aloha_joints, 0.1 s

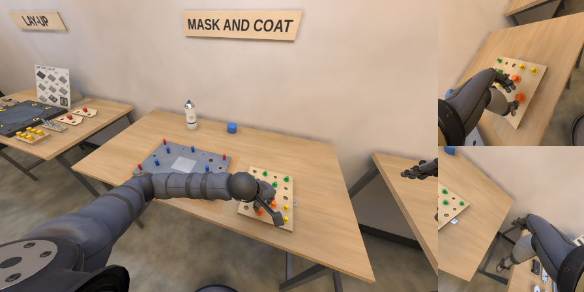R joints 94 86 -74 123 -101 77 -142, 460 -371 277, 0 0 -100, 100 0 0, 96, tips 15 -12 123, 21 106 124, 4 106 125, -13 107 122, -28 104 102. L joints 51 22 -71 119 31 -83 48, 433 -38 72, 0 0 -100, -81 58 0, 25, tips 15 -26 124, 24 -67 125, 6 -67 125, -10 -40 66, -22 -39 60. Torso joints 735. Base. Head 18 41. Camera 130 24 594, 72 23 -66, 31 -95 0
[0.891, 0.392, -1.245, 2.078, 0.539, -1.440, 0.832, 0.26, 0.015, -0.026, 0.124, 0.024, -0.067, 0.125, 0.006, -0.067, 0.125, -0.010, -0.040, 0.066, -0.022, -0.039, 0.060, 1.635, 1.506, -1.296, 2.144, -1.771, 1.336, -2.485, 1.00, 0.015, -0.012, 0.123, 0.021, 0.106, 0.124, 0.004, 0.106, 0.125, -0.013, 0.107, 0.122, -0.028, 0.104, 0.102, 0.735, 0.000, 0.000, 0.000, 0.311, 0.721]

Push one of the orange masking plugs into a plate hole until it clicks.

[0.849, 0.402, -1.274, 2.049, 0.488, -1.380, 0.827, 0.27, 0.016, -0.026, 0.125, 0.024, -0.067, 0.125, 0.006, -0.067, 0.125, -0.010, -0.040, 0.065, -0.021, -0.039, 0.059, 1.636, 1.506, -1.296, 2.143, -1.769, 1.336, -2.486, 1.00, 0.015, -0.012, 0.123, 0.021, 0.106, 0.124, 0.004, 0.106, 0.125, -0.013, 0.107, 0.122, -0.028, 0.104, 0.102, 0.734, 0.000, 0.000, 0.000, 0.311, 0.721]
